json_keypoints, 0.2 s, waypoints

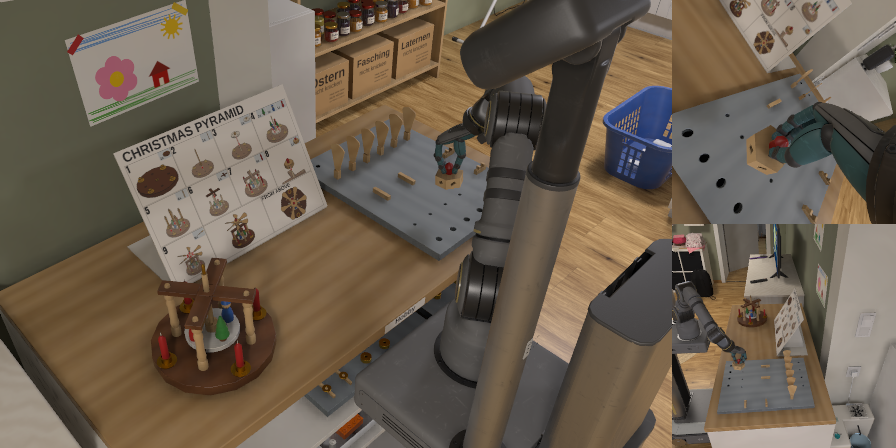R 401 -340 133, -12 0 -99, 95 27 -12, 7, tips 13 29 105, 21 50 106, 5 49 105. Base. Camera -307 704 971, 56 -54 -63, -69 -72 1
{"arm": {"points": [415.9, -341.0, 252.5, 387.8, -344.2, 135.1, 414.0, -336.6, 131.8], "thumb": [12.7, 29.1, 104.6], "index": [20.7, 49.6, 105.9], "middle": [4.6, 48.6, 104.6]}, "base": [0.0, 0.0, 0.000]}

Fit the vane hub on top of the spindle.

{"arm": {"points": [446.4, -268.6, 265.1, 417.7, -270.0, 148.2, 436.7, -264.7, 145.2], "thumb": [15.4, 44.9, 99.3], "index": [18.4, 39.1, 102.7], "middle": [4.6, 42.8, 101.7]}, "base": [0.0, 0.1, 0.000]}
